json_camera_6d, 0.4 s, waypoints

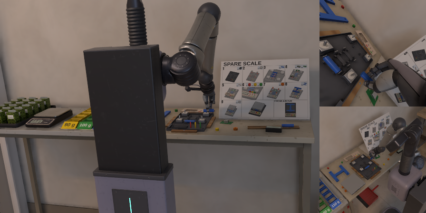R 232 13 1775, 9 97 25, 30 -26 92, 10, tips 12 28 104, 19 49 105, 5 51 105, -8 36 46. Base. Camera 550, -8 -96 -25
{"arm": {"position": [0.232, 0.013, 1.775], "rotation": [-0.951, 0.005, 0.310, 0.298, -0.262, 0.918], "gripper": 0.010, "thumb": [0.012, 0.028, 0.104], "index": [0.019, 0.049, 0.105], "middle": [0.005, 0.051, 0.105], "ring": [-0.008, 0.036, 0.046]}, "base": [0.000, 0.000, 0.000]}

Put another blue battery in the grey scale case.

{"arm": {"position": [0.153, 0.035, 1.820], "rotation": [-0.951, 0.002, 0.308, 0.297, -0.263, 0.918], "gripper": 0.000, "thumb": [0.014, 0.038, 0.101], "index": [0.018, 0.043, 0.103], "middle": [0.005, 0.046, 0.103], "ring": [-0.008, 0.036, 0.046]}, "base": [0.000, 0.000, 0.000]}
